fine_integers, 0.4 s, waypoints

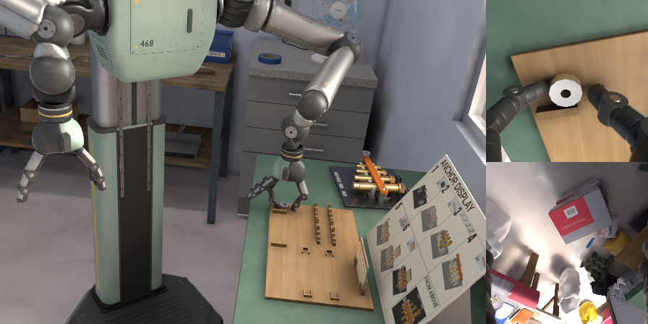R 381 -359 248, 0 0 -100, 0 100 0, 126, tips 0 -75 145, 23 74 147, 0 74 147, -23 74 147. L 359 264 27, 0 0 -100, 81 59 0, 33, tips 0 26 145, 23 -102 129, 0 -25 146, -23 -101 131. Camera 1330 -633 788, -72 54 -44, 57 82 8
38125,-35915,24806,-2,-31396,-18,12610,0,-7530,14509,2303,7362,14674,0,7362,14674,-2303,7362,14674,35931,26446,2655,14222,27996,40,3340,0,2649,14486,2303,-10233,12889,0,-2462,14623,-2303,-10067,13096

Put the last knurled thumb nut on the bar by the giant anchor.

38109,-35902,24821,-2,-31396,5,12610,0,-7528,14510,2303,7360,14675,0,7360,14675,-2303,7360,14675,35883,26431,2601,14233,28002,21,1997,0,1881,14489,2303,-10239,12881,0,-1800,14624,-2303,-10243,12931
